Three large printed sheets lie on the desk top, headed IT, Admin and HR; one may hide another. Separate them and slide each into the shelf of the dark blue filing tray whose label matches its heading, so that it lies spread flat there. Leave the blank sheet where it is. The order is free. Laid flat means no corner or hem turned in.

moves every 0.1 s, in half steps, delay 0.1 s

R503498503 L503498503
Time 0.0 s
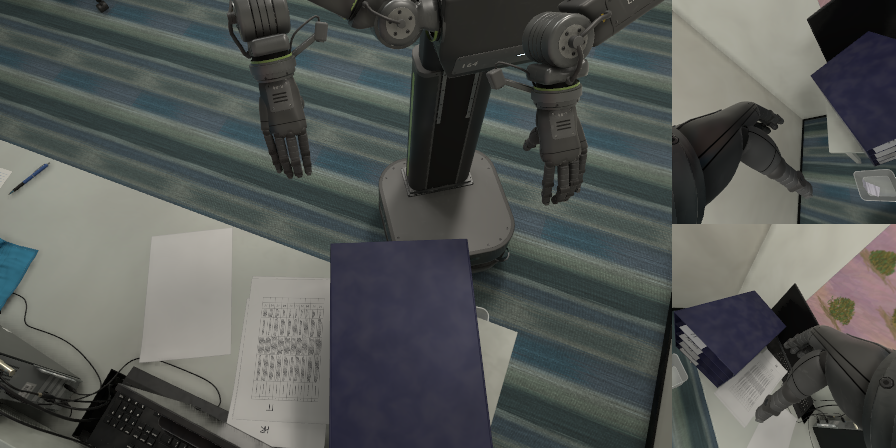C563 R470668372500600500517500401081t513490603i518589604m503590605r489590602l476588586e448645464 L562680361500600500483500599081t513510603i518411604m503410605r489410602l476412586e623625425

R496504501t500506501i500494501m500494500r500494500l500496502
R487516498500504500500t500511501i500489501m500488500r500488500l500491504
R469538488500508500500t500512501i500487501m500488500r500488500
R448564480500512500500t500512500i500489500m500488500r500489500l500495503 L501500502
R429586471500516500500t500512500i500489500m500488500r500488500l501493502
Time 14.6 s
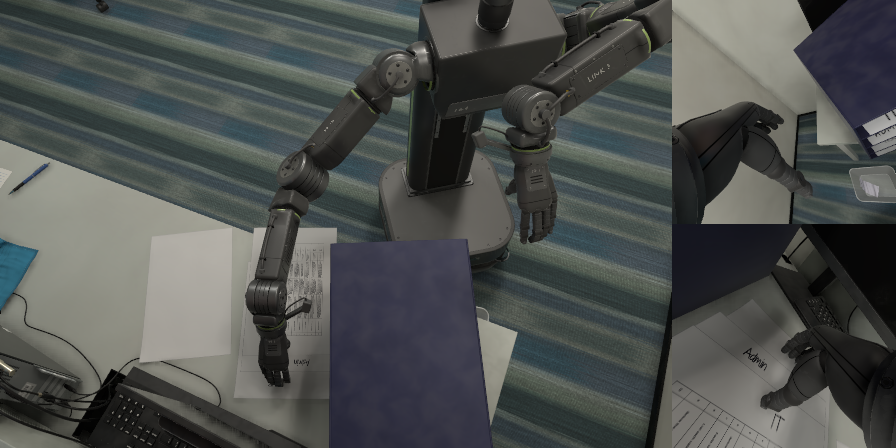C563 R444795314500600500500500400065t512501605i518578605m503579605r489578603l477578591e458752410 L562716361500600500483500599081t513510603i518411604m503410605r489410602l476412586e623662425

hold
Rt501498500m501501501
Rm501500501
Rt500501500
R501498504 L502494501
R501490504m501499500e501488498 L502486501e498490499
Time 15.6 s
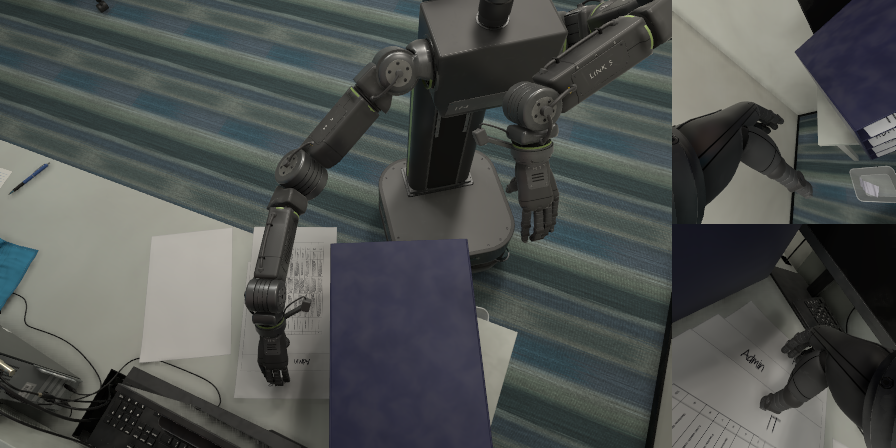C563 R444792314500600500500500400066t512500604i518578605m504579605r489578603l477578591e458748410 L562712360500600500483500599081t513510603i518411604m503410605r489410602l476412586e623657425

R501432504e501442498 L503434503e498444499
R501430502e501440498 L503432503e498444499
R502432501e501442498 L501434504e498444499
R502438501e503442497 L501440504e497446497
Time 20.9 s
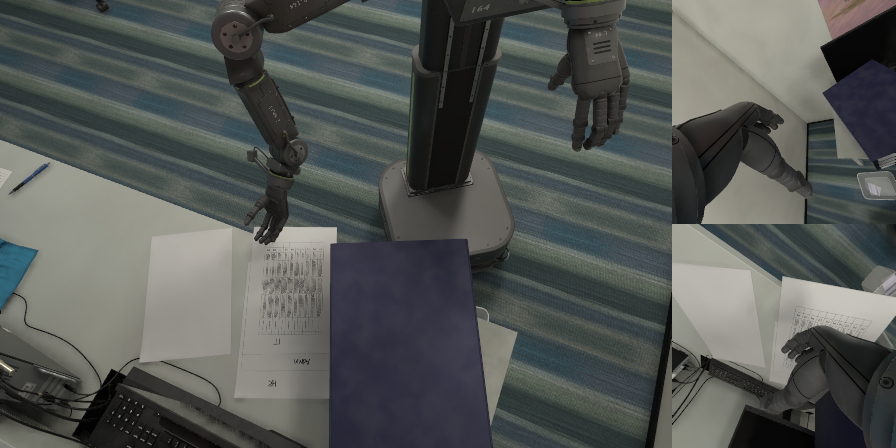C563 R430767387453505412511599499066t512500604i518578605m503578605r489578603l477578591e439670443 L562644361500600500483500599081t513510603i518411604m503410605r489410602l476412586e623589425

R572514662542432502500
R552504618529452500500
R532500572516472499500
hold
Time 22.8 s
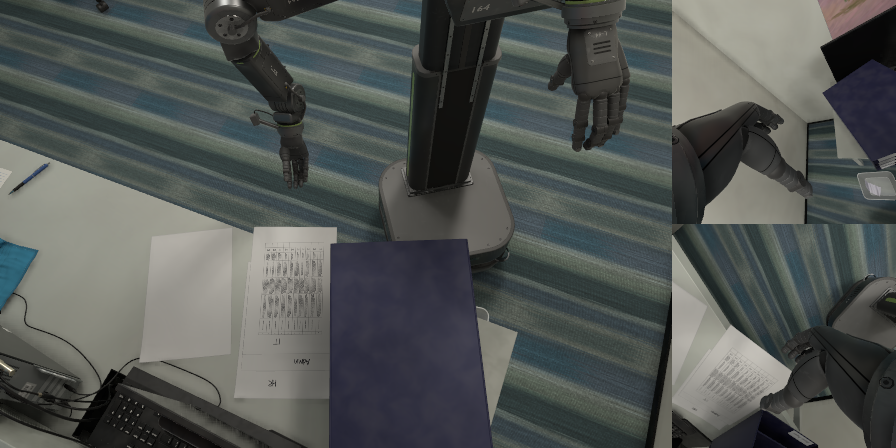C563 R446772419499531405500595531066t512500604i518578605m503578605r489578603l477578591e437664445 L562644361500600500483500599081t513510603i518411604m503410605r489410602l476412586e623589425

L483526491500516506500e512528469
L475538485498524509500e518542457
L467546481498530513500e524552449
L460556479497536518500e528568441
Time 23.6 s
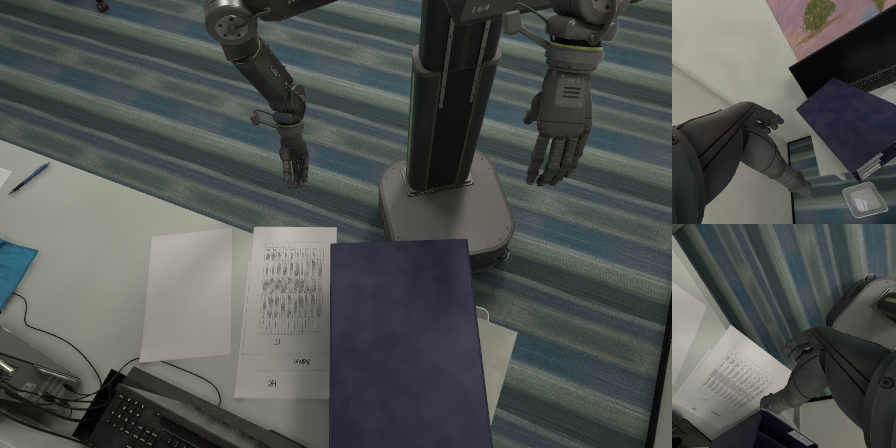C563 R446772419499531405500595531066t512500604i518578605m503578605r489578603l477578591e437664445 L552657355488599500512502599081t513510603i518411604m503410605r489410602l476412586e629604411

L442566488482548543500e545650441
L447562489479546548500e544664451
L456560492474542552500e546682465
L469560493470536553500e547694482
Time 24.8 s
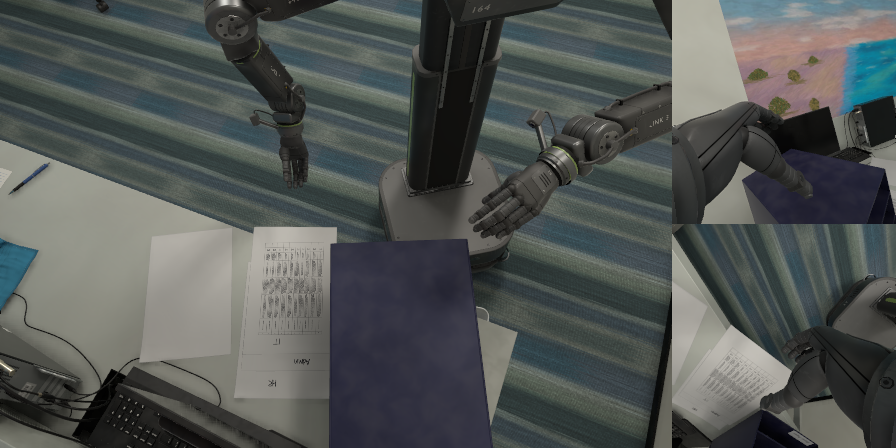C563 R446772419499531405500595531066t512500604i518578605m503578605r489578603l477578591e437664445 L542692350425562479535564568081t513510603i518411604m503410605r489410602l476412586e648687413

L569660590464496505500
L567662611468498497500
L562660630470502490500e508586671
L555656647473504485500e505564670
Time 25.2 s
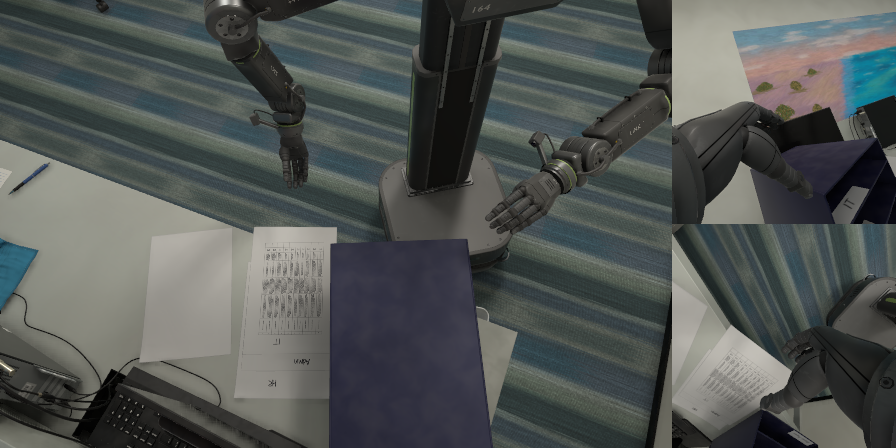C563 R446772419499531405500595531066t512500604i518578605m503578605r489578603l477578591e437664445 L554719364423553465530579553081t513510603i518411604m503410605r489410602l476412586e651712443

L548648659475510480500e506544665
L542638667481514479500e505526657
L537624673485518477500e506512644
L531610672487520479500e507498634
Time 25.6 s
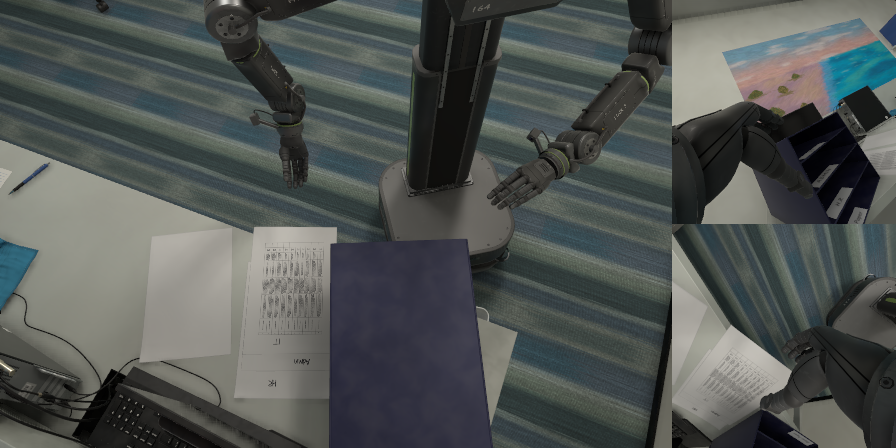C563 R446772419499531405500595531066t512500604i518578605m503578605r489578603l477578591e437664445 L561739384426554460538582542081t513510603i518411604m503410605r489410602l476412586e651718463

L527596667490522480500e507490619
L522580656492522481500e506484603
L520566642495520483500e506480588
L516552623498520486500e505480572
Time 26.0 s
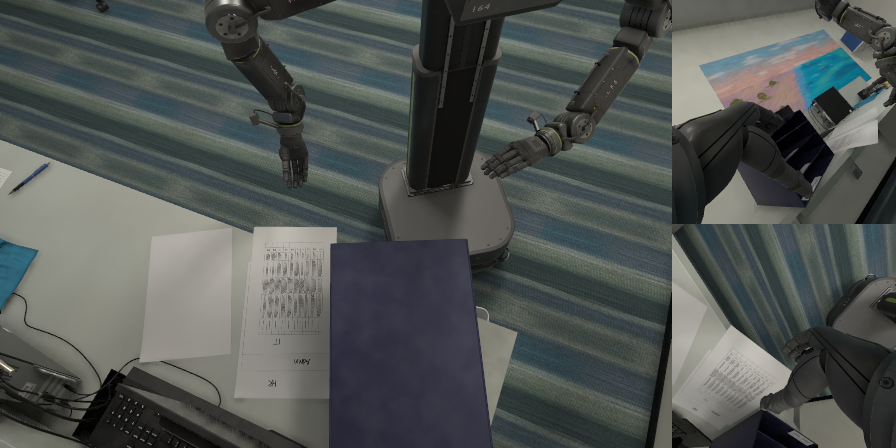C563 R446772419499531405500595531066t512500604i518578605m503578605r489578603l477578591e437664445 L566757414429561465552579531081t513510603i518411604m503410605r489410602l476412586e652716487

L516540602498516488500e505482557
L511530578500514492500e504486541
L509518552500510494500e504490526
L505510530
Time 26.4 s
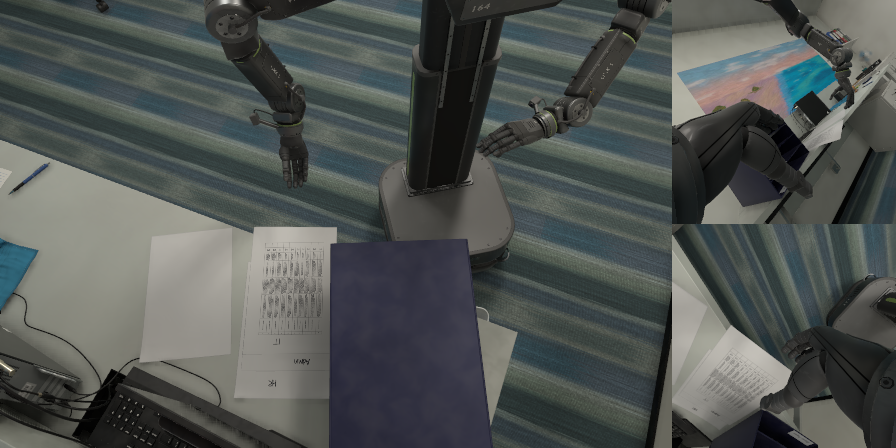C563 R446772419499531405500595531066t512500604i518578605m503578605r489578603l477578591e437664445 L568763430430565470560576525081t513510603i518411604m503410605r489410602l476412586e653714495

hold
hold
hold
hold
hold
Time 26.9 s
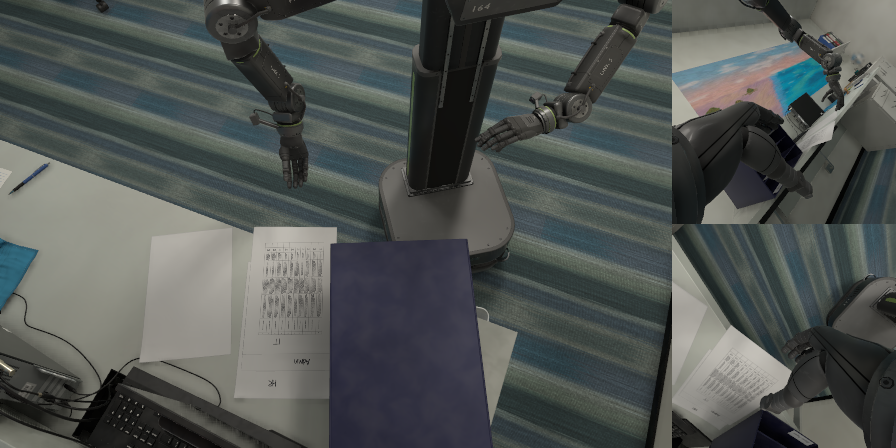C563 R446772419499531405500595531066t512500604i518578605m503578605r489578603l477578591e437664445 L568764432430566472561575524081t513510603i518411604m503410605r489410602l476412586e653713495

hold
hold
L504500501
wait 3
Li500495498m500494499r500495498l499497498
Li501491496m500485496r498484493l497494496
Li502491496m500486496r498485493
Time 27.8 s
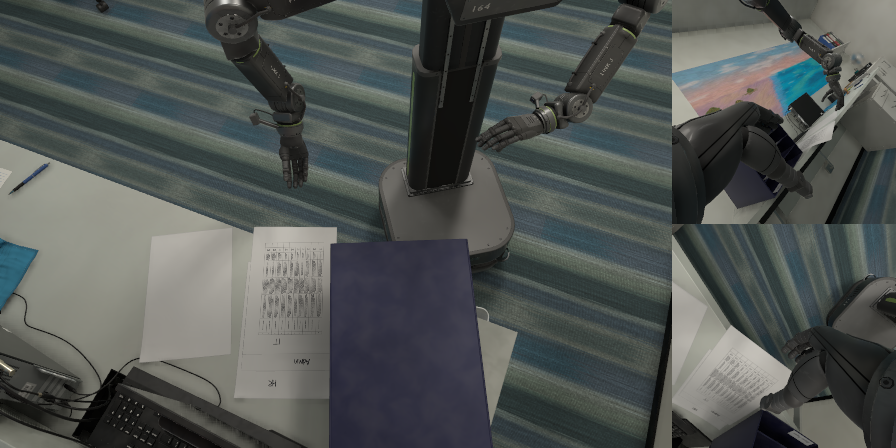C563 R446772419499531405500595531066t512500604i518578605m503578605r489578603l477578591e437664445 L568764432430566472561575524081t513510603i518408603m503407605r489407601l476411585e653713495

Li502492496m500489496r498490495l497494496
Li501492495m500492497l498496497
Li500492495m500494498r500498499
hold
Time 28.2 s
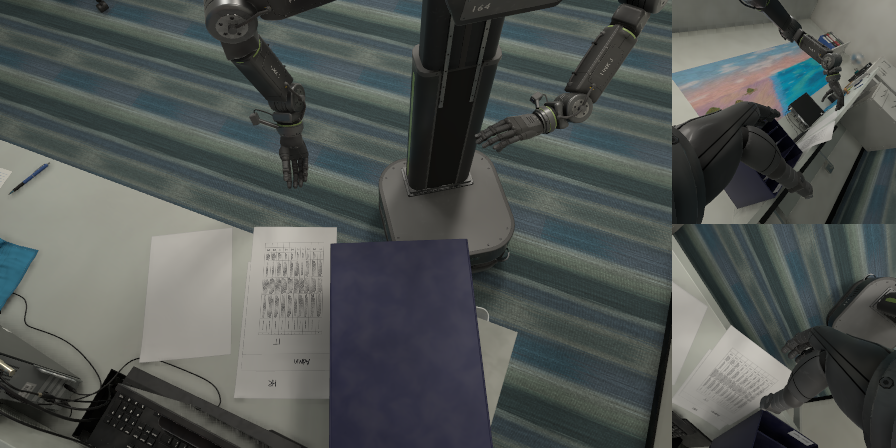C563 R446772419499531405500595531066t512500604i518578605m503578605r489578603l477578591e437664445 L568764432430566472561575524081t513511603i520397598m503390600r487393595l472404580e653713495

hold
hold
R501526489492500500500t500507500i500494500m500494500r500495500l500494501
R500554479484500501500t500513500i500488500m500489500r500490500l500489501
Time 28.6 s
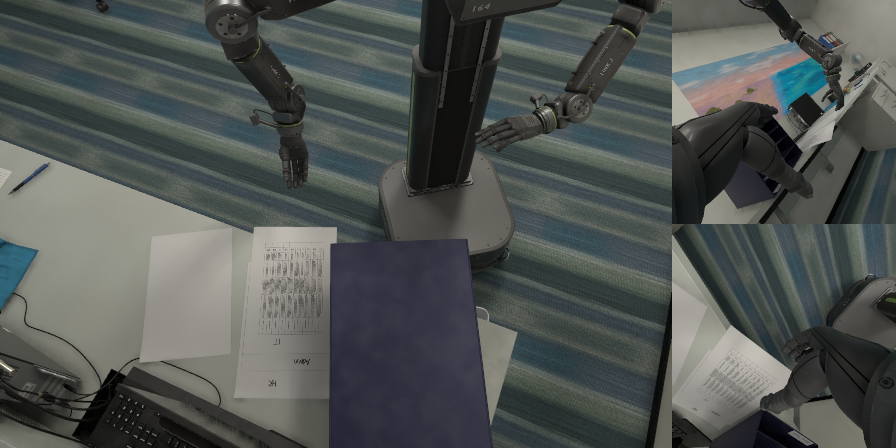C563 R446772419499531405500595531065t512500604i518578605m503578605r489578603l477578591e437664445 L568764432430566472561575524081t513511603i520393595m503389599r487393594l472404580e653713495

R502578470477500501500t500513500i500488500m500488500r500489500l499488500
R501588468475500501500t500512500i500488500m500488500r500489500l499492499
R501590468473500500500t500510500i500489500m500488500r500488500l499492499
R500590466473500500500t500508500i500495500m500495500r500494500l500495500
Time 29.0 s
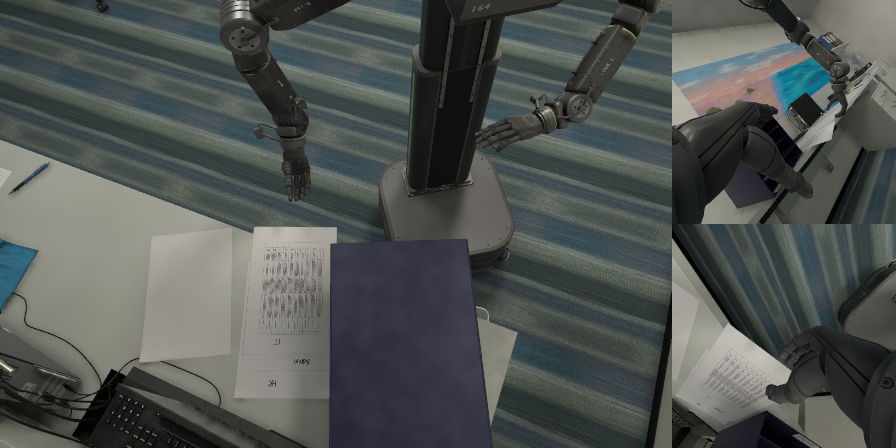C563 R446785413499517401500599517032t512517604i518560605m503561605r489562603l477562592e442681451 L568764432430566472561575524081t513511603i520393595m503389599r487393594l472404580e653713495

R499590469473502502500t500502500i500496500m500496500r500495499
R500586466475502501500t500502500
R501568462482500501500t501507498i500494499m500496499r500498500
R503548455487500500500t500501500i500499500m500499500
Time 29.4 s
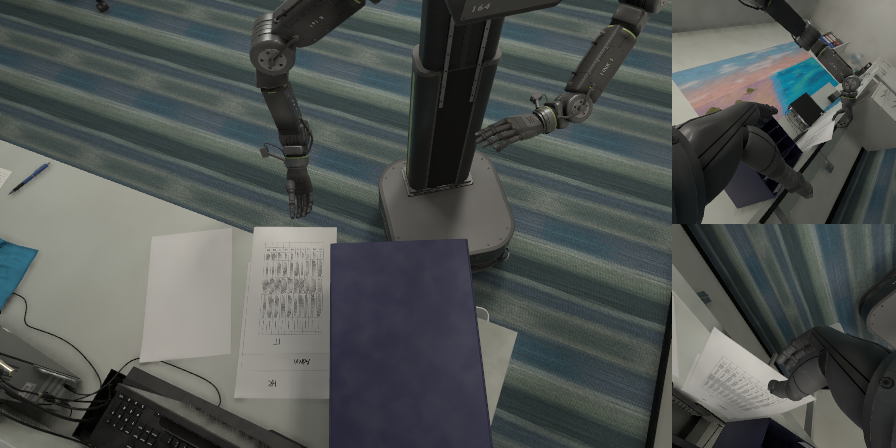C563 R446797409499504400500600504024t513521604i518557605m503557605r489558602l477559592e450695454 L568764432430566472561575524081t513511603i520393595m503389599r487393594l472404580e653713495

R501524449t500506499i500497499m500498499
R501508449t500498501i500502500m500501500
R501492454t500498501
R501482460
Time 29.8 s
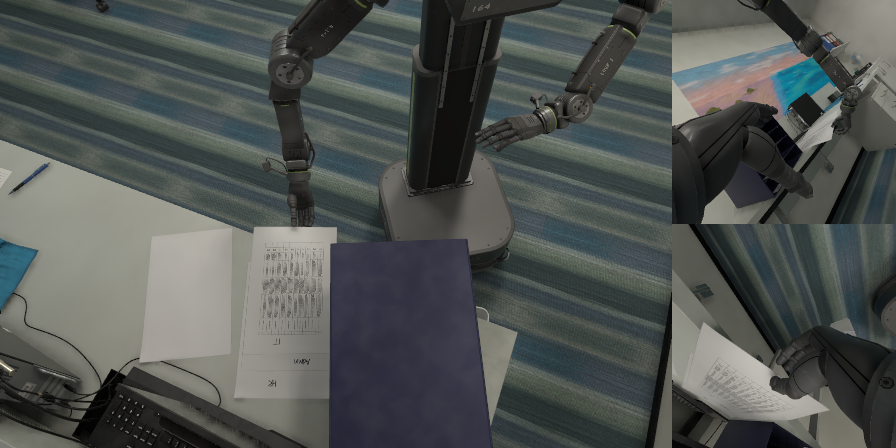C563 R446801400499500400500600500020t513523604i518555605m503556605r489557602l477559592e458704451 L568764432430566472561575524081t513511603i520393595m503389599r487393594l472404580e653713495

R500482473
hold
hold
hold
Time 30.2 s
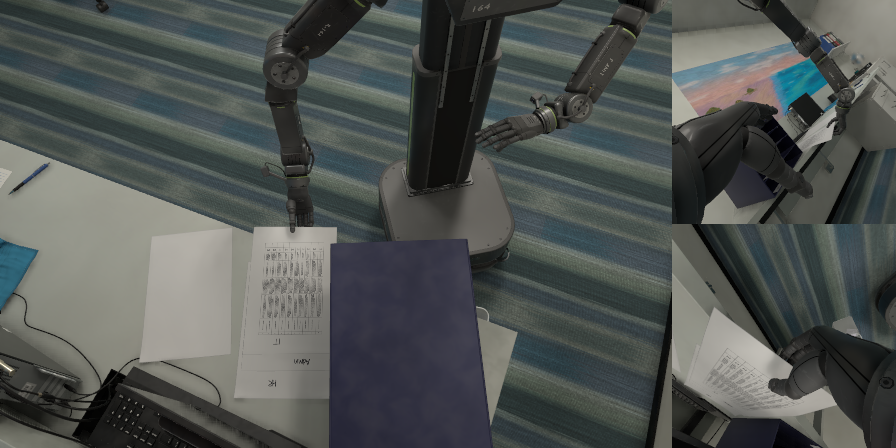C563 R446799397499500400500600500022t513522605i518556605m503557605r489557602l477559592e456702450 L568764432430566472561575524081t513511603i520393595m503389599r487393594l472404580e653713495

R502498499
hold
Rt500503500i500499501m500498501r500497500l500497500
Rt500506500i500497501m500496501r500495500l500495500
Ri500495500m500495500r500495500l500495500
Rt500505500i500493500m500494500r500494500l500495500
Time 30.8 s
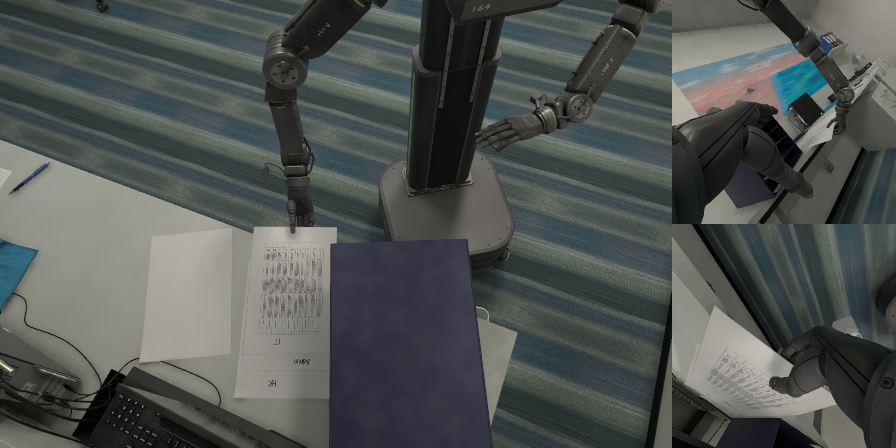C563 R446799397499500400500600500015t513527605i518553606m503553606r489553602l477555592e456702450 L568764432430566472561575524081t513511603i520393595m503389599r487393594l472404580e653713495

Rt500505500i500494500m500494500r500494500l500495500
Rt500505500i500494500m500494500r500494500l500495500
Rt500505500i500493500m500494500r500494500l500495500
Rt500505499i500493499m500494499r500494500l500495500
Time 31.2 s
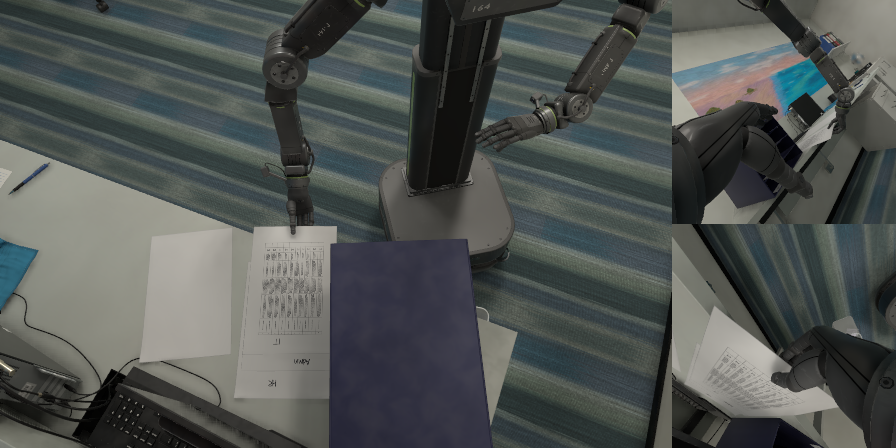C563 R446799397499500400500600500002t513532605i518546606m503546606r489546603l476549592e456702450 L568764432430566472561575524081t513511603i520393595m503389599r487393594l472404580e653713495

Rt500505500i500493498m500494499r500494500l500495500
Rt500505500i500494498m500494500r500494499l501495500
Rt500505498i499495498m500499499l501494500
Rt501510497i499494498m501497499
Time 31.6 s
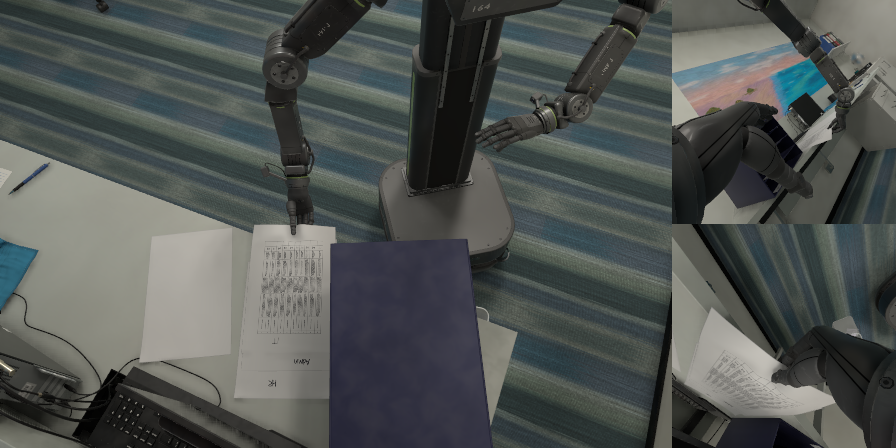C563 R446799397499500400500600500000t512532606i518541605m503541606r489539602l477542592e456702450 L568764432430566472561575524081t513511603i520393595m503389599r487393594l472404580e653713495

hold
hold
hold
hold
hold
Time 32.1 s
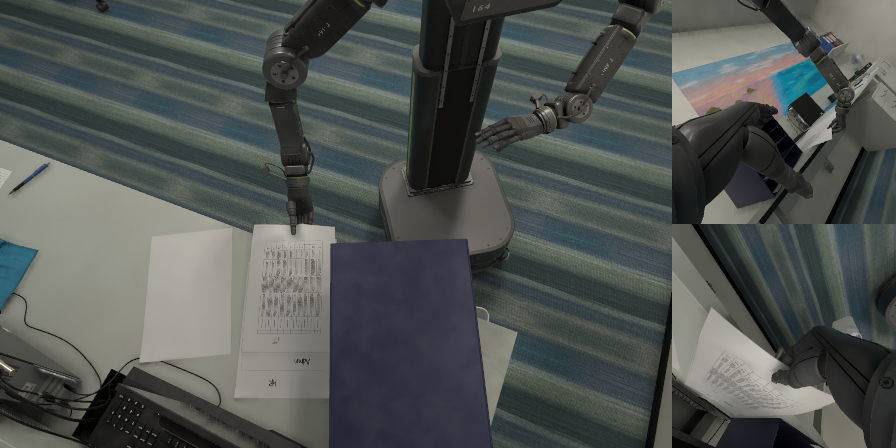C563 R446799397499500400500600500000t512532606i518541605m504540606r489538602l477540592e456702450 L568764432430566472561575524081t513511603i520393595m503389599r487393594l472404580e653713495

hold
hold
R501494504
R500490508
R501480516
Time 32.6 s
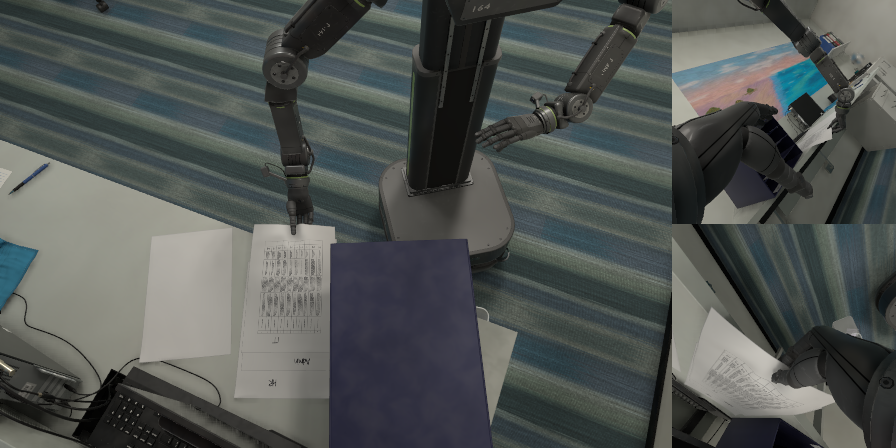C563 R446799397499500400500600500000t512532606i518541605m504540606r489538602l477540592e456702450 L568764432430566472561575524081t513511603i520393595m503389599r487393594l472404580e653713495

R501470525
R501460537
R502450548
R501444566502498501500
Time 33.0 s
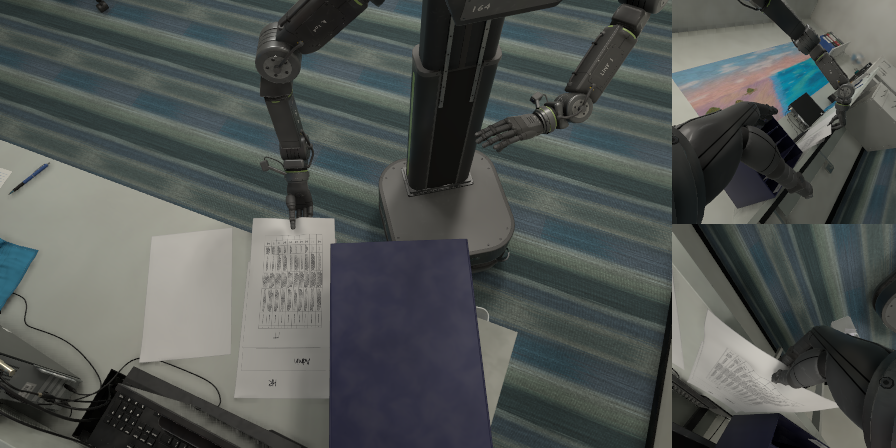C563 R446795400499500400500600500000t512532606i518541605m504540606r489538602l477540592e452697451 L568764432430566472561575524081t513511603i520393595m503389599r487393594l472404580e653713495

R500438584506496500500
R502434596509494502500
R501432602510494499500
R502432604508492500500
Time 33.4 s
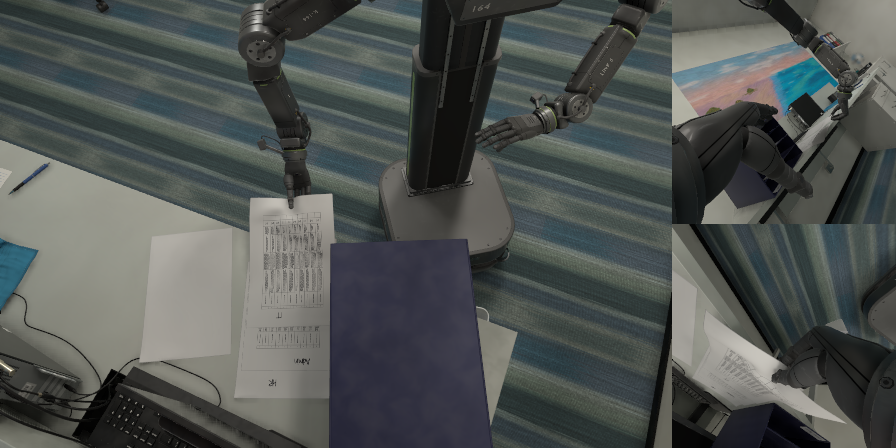C563 R446785414500504400500600504000t512532606i518541605m504540606r489538602l477540592e444684454 L568764432430566472561575524081t513511603i520393595m503389599r487393594l472404580e653713495

R503432601508492500500
R513432592508492500500
R526434578506492500500
R547436553504492501500
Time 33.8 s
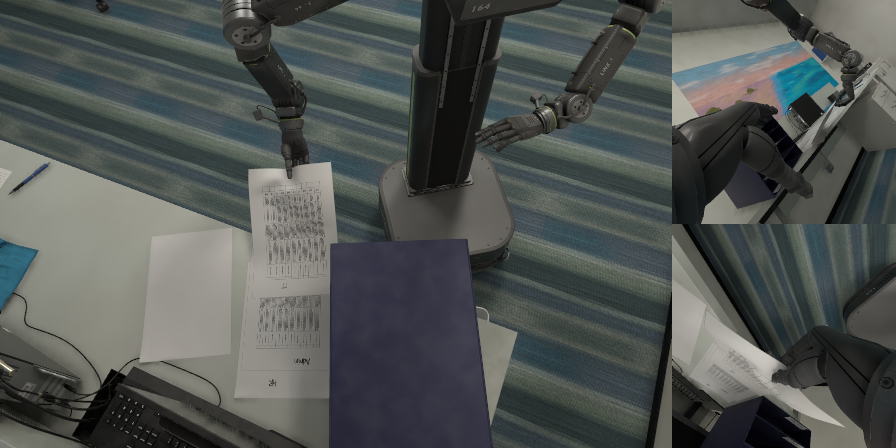C563 R447774429504510401500600510000t512532606i518541605m504540606r489538602l477540592e439674454 L568764432430566472561575524081t513511603i520393595m503389599r487393594l472404580e653713495

R566440532502492501500
R585442512502490499500
R594444499500490500500
R600444493500490500500
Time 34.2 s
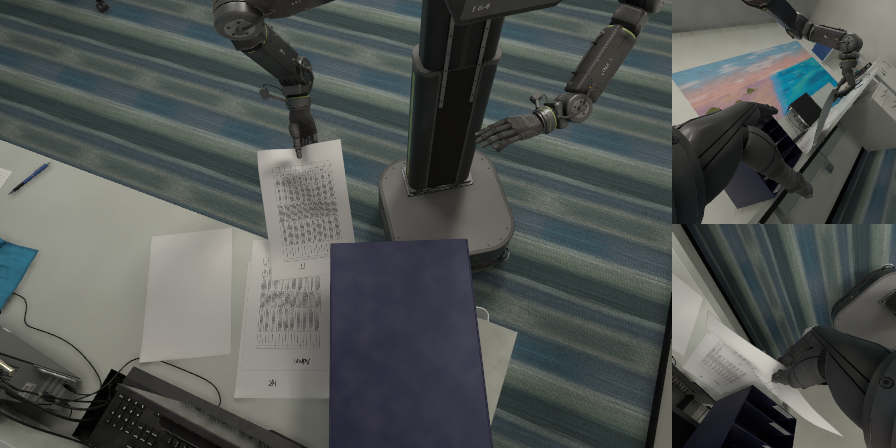C563 R455766434507512401499599512000t512532606i518541605m504540606r489538602l477540592e438669453 L568764432430566472561575524081t513511603i520393595m503389599r487393594l472404580e653713495

R603444490498490501500
R605444489498488501500
R605446487498488501500
R602448484500488500500
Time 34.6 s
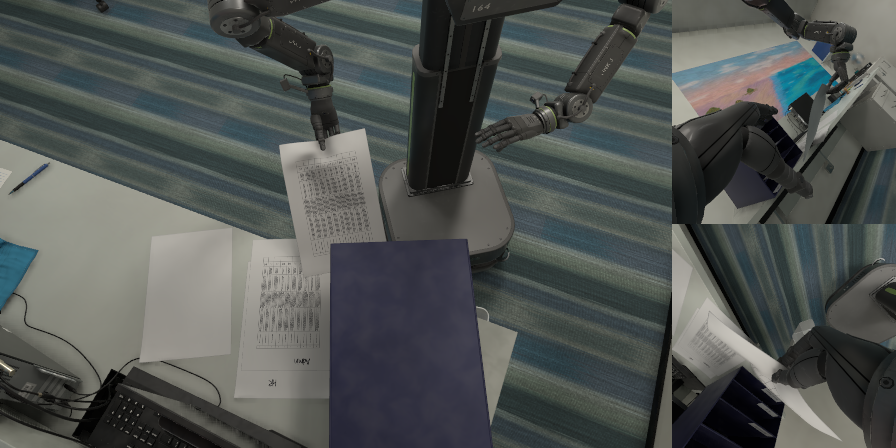C563 R471758433512512402498599512000t512532606i518541605m504540606r489538602l477540592e437666451 L568764432430566472561575524081t513511603i520393595m503389599r487393594l472404580e653713495

R597450477500490500500 L500500500
R590454465502490499500 L496502499
R584460452504490499500 L489508497
R576466440506490500500 L475516495
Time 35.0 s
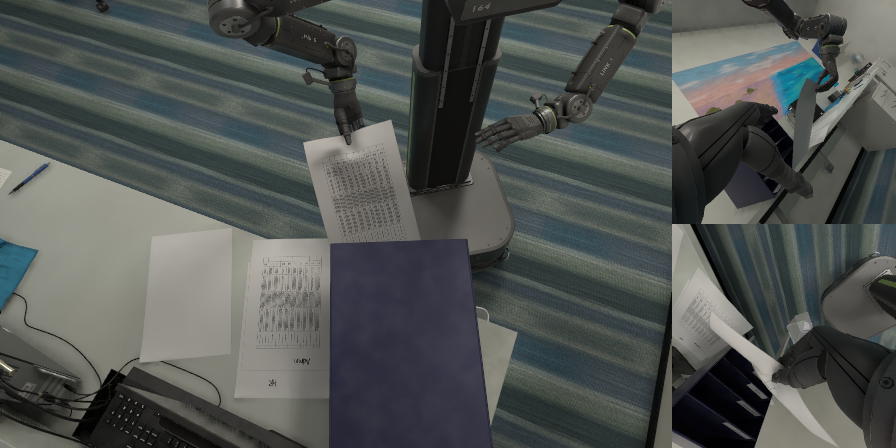C563 R486750430518512402497599512000t512532606i518541605m504540606r489538602l477540592e437666450 L568764432430566472561575524081t513511603i520393595m503389599r487393594l472404580e653713495

R571470431509490502500 L462524493
R567472425509492502500 L452530492
R565472424509492502500 L447534491
R560474428509492502500 L447534491
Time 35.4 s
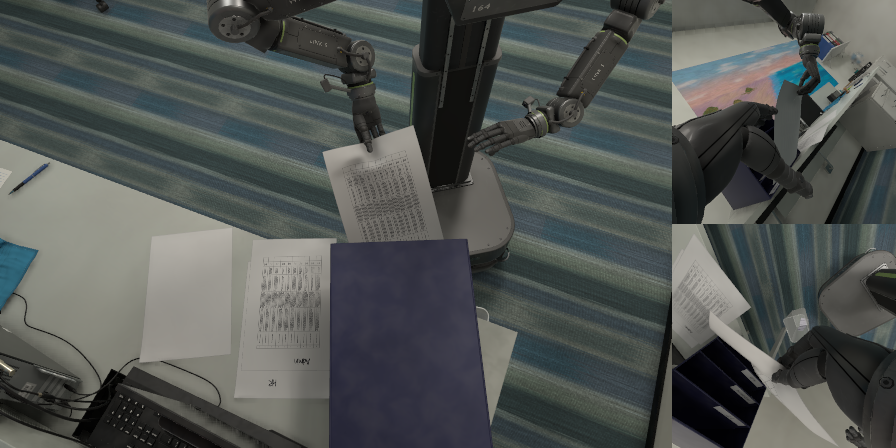C563 R498745419522517404496599516000t512532606i518541605m504540606r489538602l477540592e438666448 L563768431430566472561575524081t513511603i520393595m503389599r487393594l472404580e648716494

R554476436509492502500 L450532492
R541484450 L458526494500500500500
R529490466 L470520497
R517496480502498499500
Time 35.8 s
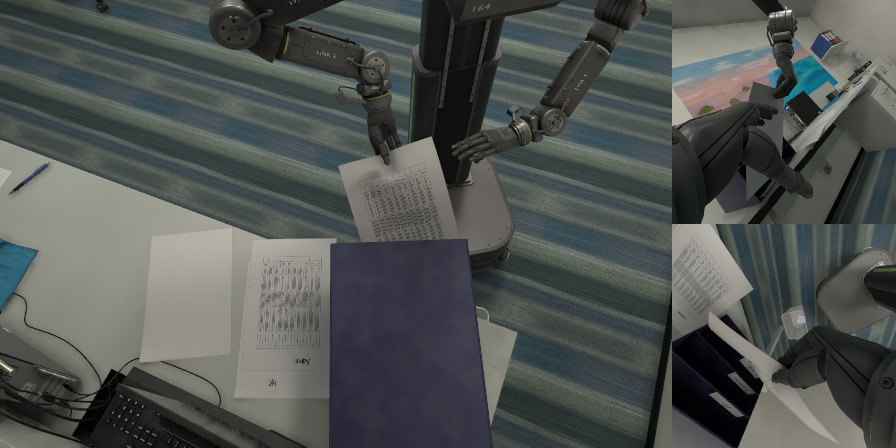C563 R507742408526522406494598521000t512532606i518541605m504540606r489538602l477540592e439669445 L554773430430566472561575524081t513511603i520393595m503389599r487393594l472404580e639721490

R508498491
hold
L500500500
hold
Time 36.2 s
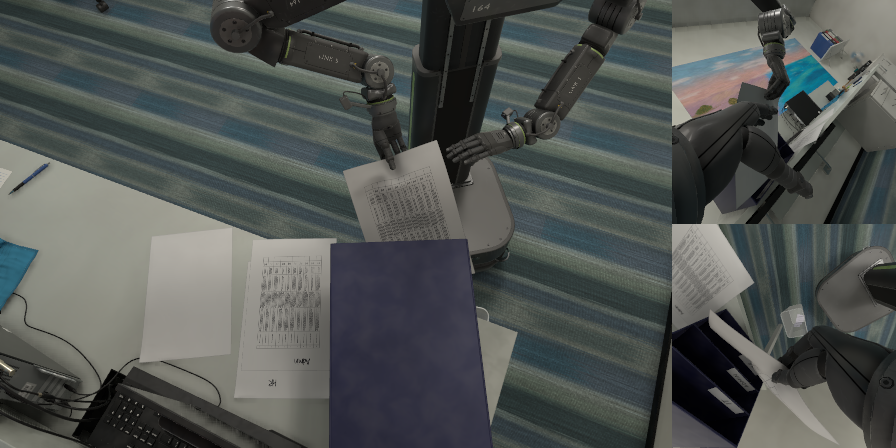C563 R508741406526522406494597522000t512532606i518541605m504540606r489538602l477540592e439670445 L553774429430566472561575524081t513511603i520393595m503389599r487393594l472404580e638721490

hold
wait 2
L482500495
L459500487
L422498477
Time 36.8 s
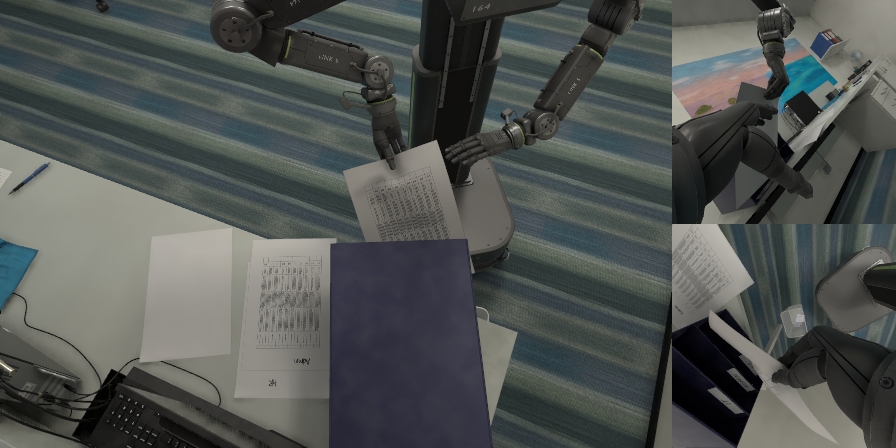C563 R508741406526522406494597522000t512532606i518541605m504540606r489538602l477540592e439669445 L550774429430566472561575524081t513511603i520393595m503389599r487393594l472404580e637722489

L395498469
L374498465
L366498463
R500498506 L363498462
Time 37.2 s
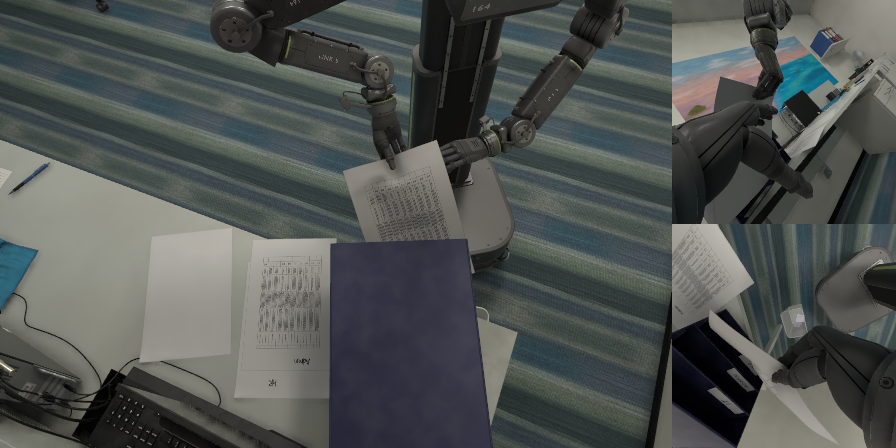C563 R508741406526522406494597522000t512532606i518541605m504540606r489538602l477540592e439669445 L532775423430566472561576525081t513511603i520393595m503389599r487393594l472404580e624726482

R500498513498500501500 L363496462
R497498524496500499500 L370496462500500500500
R494498535494500500500 L382492460e401492429
R491500547493500498500 L414490457e434490428
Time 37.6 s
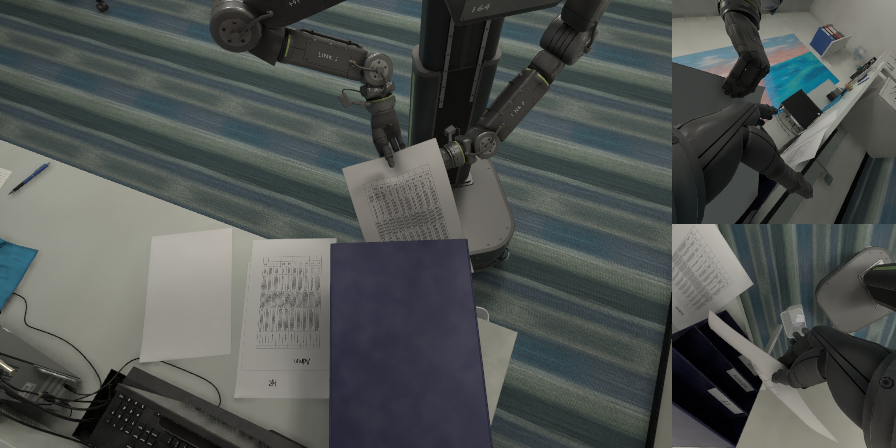C563 R507741409526521406494598520000t512532606i518541605m504540606r489538602l477540592e439669446 L511774417430565472560576525081t513511603i519393595m503389599r487393594l472404580e606726473

R488502556491500498500 L450486450e468492428
R487504560491500497500 L484482446e496494437
R486504563489500497500 L504478444e513494440
R486504565489500497500 L515478445e521494444
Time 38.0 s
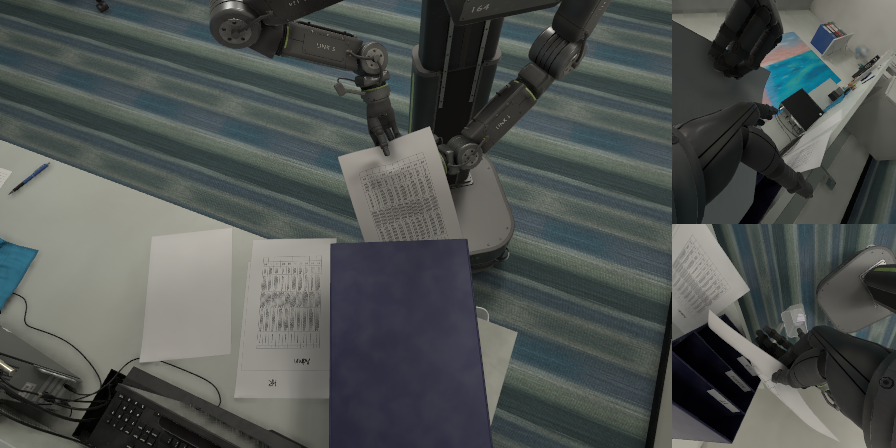C563 R505742416526517405496599516000t512532606i518541605m504540606r489538602l477540592e438669448 L505772410430565472561576524081t513511603i519393595m503389599r487393594l472404580e603725464

R484504565489500497500 L517478447e523494445
R486504565491500497500 L517476451e524494449
R484504563491500497500 L514474456e525492453
R485504563491500497500 L512472463e525492457
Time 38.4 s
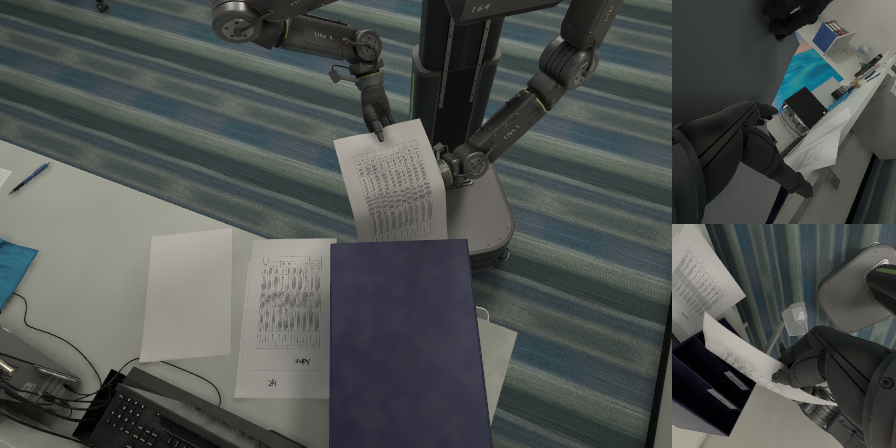C563 R502742428527510404498599510000t512532606i518541605m504540606r489538602l477540592e438670452 L507768401430566472561575525081t513511603i519393595m503389599r487393594l472404580e607724454

R484504563489500497500 L511470467e523490460
R484506565489500499500 L512470469e521492465
R486506565491500498500 L510470472e520492469
R486504558491500498500 L510472472
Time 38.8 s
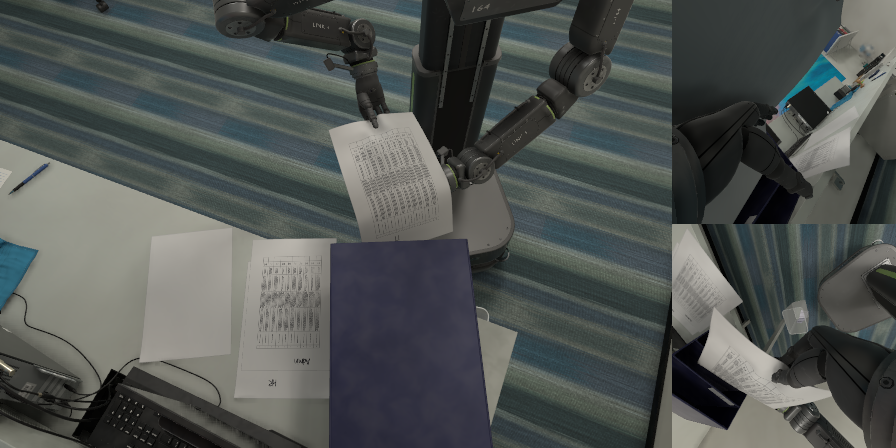C563 R500743436527505404499600505000t512532606i518541605m504540606r489538602l477540592e439671455 L509765396430566472561575525081t513511603i519393595m503389599r488393594l472404580e610723449

R488504552491500498500 L510470472
R491502538493500498500 L510470472
R494502527 L510470472
R498500515 L510474476
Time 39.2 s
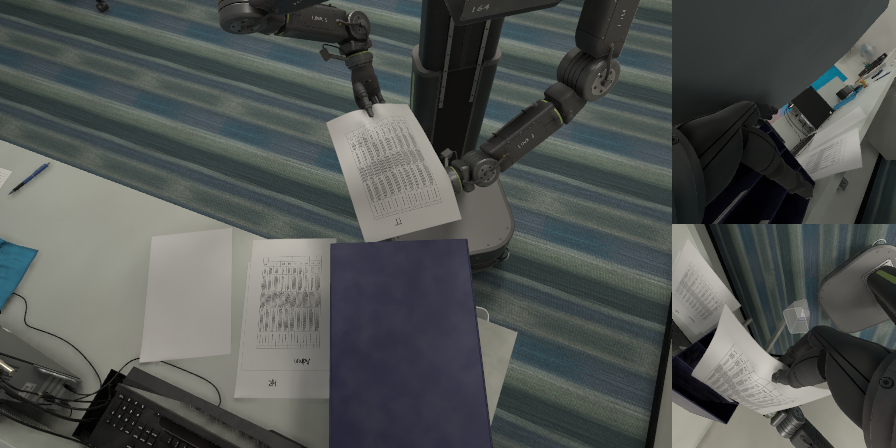C563 R498743444527500404500600500000t512532606i518541605m504540606r489538602l477540592e439673459 L510760391430566472561575525081t513511603i519393595m503389599r488393594l472404580e614721444

L507478481
hold
L503492495
hold
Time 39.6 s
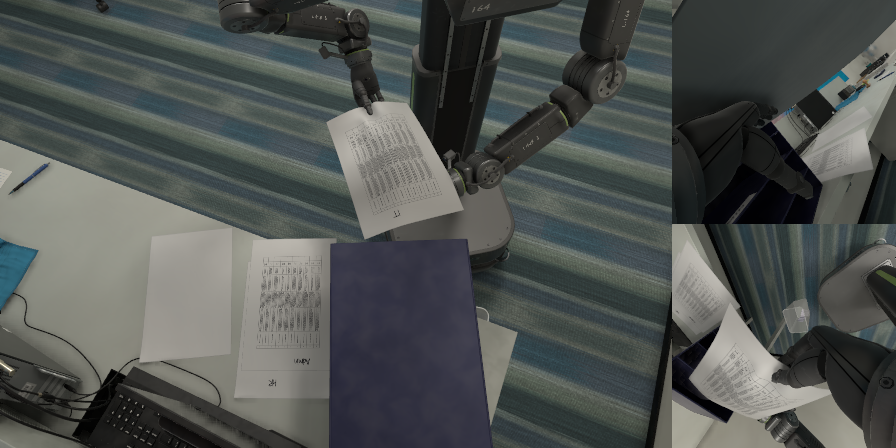C563 R497744445527500404500600500000t512532606i518541605m504540606r489538602l477540592e439673460 L511757388430566472561576525081t513511603i519393595m503389599r488393594l472404580e615720442

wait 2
L502500501
Le502496491
Le506492484
Le509488474
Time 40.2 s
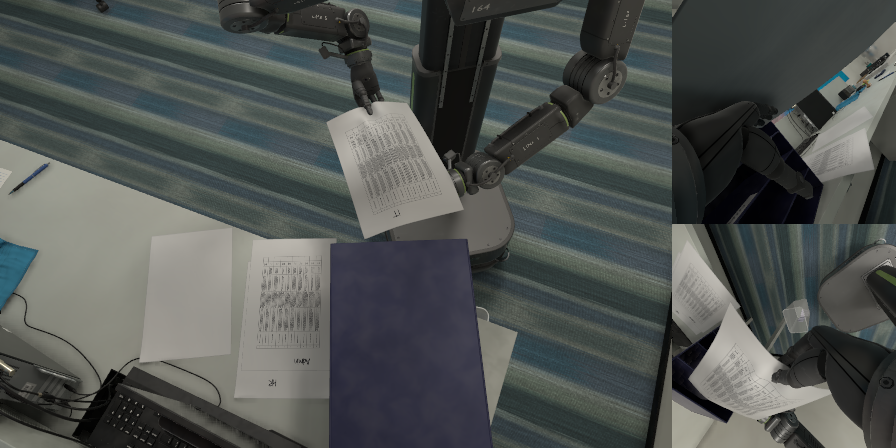C563 R497744445527500404500600500000t512532606i518541605m504540606r489538602l477540592e439673460 L511757388430565472561576525081t513511603i519393595m503389599r488393594l472404580e615720441

Le510486472
Le510486470
Re500496506 Le508484470
R493500492 L493500492
